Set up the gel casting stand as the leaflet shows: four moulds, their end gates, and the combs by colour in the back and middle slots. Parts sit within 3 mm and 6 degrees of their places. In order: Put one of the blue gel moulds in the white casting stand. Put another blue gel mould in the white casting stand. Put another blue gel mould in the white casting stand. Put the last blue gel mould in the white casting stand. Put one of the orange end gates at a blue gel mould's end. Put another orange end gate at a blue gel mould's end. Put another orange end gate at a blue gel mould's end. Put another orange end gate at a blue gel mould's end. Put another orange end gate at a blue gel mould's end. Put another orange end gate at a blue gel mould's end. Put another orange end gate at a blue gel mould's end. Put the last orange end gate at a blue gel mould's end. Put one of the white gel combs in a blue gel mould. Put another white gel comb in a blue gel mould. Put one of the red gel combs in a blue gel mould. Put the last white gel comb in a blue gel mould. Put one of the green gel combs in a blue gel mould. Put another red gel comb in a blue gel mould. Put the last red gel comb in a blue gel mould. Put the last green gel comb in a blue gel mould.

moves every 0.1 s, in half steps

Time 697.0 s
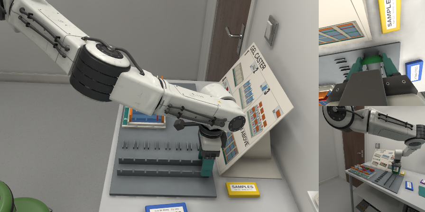C534 R540668415500600500502500400059e474574381

hold
hold
hold
hold
hold
hold
hold
hold
hold
hold
hold
R500488502
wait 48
R500488500
hold
hold
hold
hold
hold
hold
hold
hold
hold
hold
hold
hold
hold
hold
hold
hold
hold
hold
hold
hold
hold
hold
hold
hold
hold
hold
hold
hold
hold
hold
hold
hold
hold
hold
hold
hold
hold
hold
hold
hold
hold
R498488500
hold
hold
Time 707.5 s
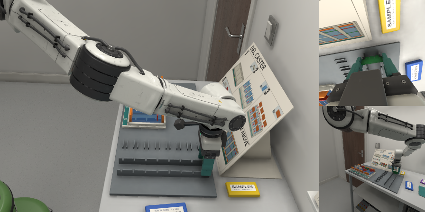C534 R540668415499600500502500400059e474573381

hold
hold
hold
hold
hold
hold
hold
hold
hold
hold
hold
hold
hold
hold
hold
hold
hold
hold
hold
hold
hold
hold
hold
hold
R500488500
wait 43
R500488500
hold
hold
hold
hold
hold
hold
hold
hold
hold
hold
hold
hold
hold
hold
hold
hold
hold
hold
hold
hold
hold
hold
hold
hold
hold
hold
hold
hold
hold
hold
hold
hold
hold
hold
hold
hold
R500488500
hold
hold
hold
hold
hold
hold
hold
hold
hold
hold
hold
hold
hold
hold
hold
hold
hold
hold
hold
hold
hold
hold
hold
hold
hold
hold
hold
hold
hold
hold
hold
hold
hold
hold
hold
hold
hold
hold
hold
hold
hold
hold
R498488500
hold
hold
